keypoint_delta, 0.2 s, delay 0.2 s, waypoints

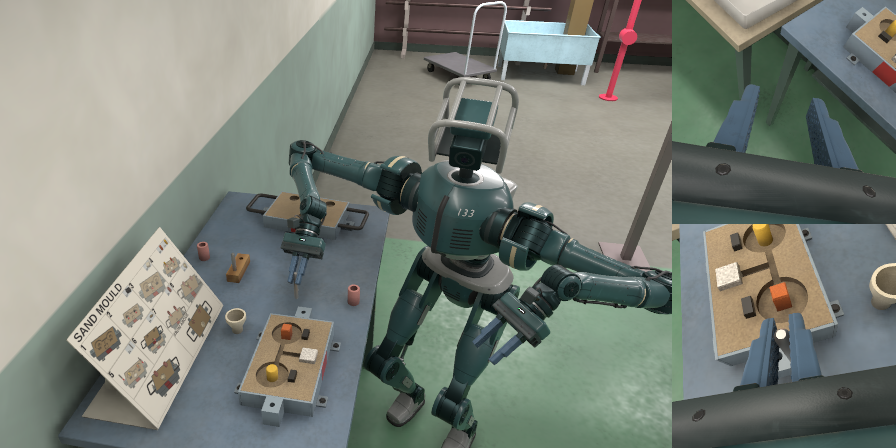R -106 915 1092, -22 60 -77, -96 0 28, 11. L 321 831 767, -73 57 -37, -45 0 90, 42. Base. Camera 1067, 0 56 83, 100 -1 0

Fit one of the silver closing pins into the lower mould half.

R506519489498498502518498494 L500500500500499501500499501 B500500500
